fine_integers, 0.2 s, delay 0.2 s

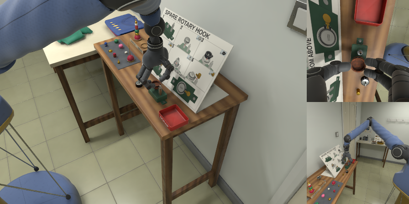R 461 -671 64, -1 1 -100, -76 65 2, 32, tips 0 -28 158, 15 26 160, -15 26 160. Base. Camera -296 -925 738, 67 24 -70, 30 -95 -4
46108,-67087,6416,13038,-28485,-229,3186,0,-2844,15811,1517,2552,15987,-1517,2630,15986,0,0,0

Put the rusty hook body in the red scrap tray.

46146,-67145,7425,13033,-28479,-225,1700,0,-2607,15707,1517,2251,15884,-1517,2393,15857,-2,2,2
